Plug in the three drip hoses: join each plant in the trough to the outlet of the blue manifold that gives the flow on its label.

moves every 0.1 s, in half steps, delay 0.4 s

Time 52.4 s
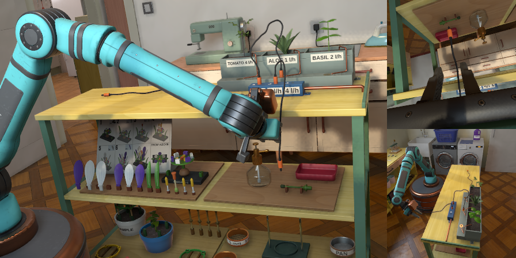C518 R535614537538557573411500546032

R499512503502498499500
R502532508504496498500
R505554513506494499500
R506580521510492497500
R509596527513490498500
R511598532513490498500
R513588538510492498500
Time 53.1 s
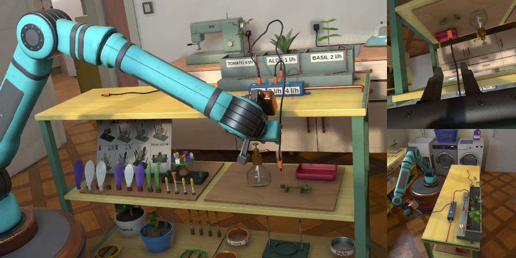C518 R535616538538556573411500546032

R514564540508494499500
R513540540
R511520530
R509508520
R505502511
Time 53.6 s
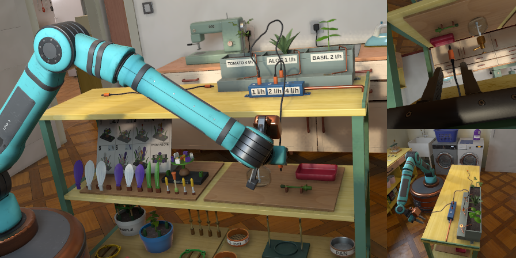C518 R538634543534551579408498540032

hold
hold
hold
R500498506501500497496
R503498512503500497500
